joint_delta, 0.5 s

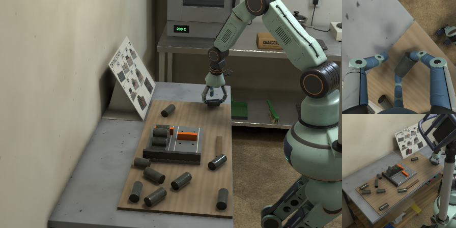R joints 39 37 105 -7 23 -135, 373 -360 54, 4 -20 -98, -22 96 -20, 58, tips 0 -35 145, 33 17 146, -34 17 146. Torso joints 278. Base. Camera 373 1714 993, 9 -89 -44, -99 -10 2

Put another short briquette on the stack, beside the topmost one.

R424402513483597606485t500500500i494499499m506499499 B500500500
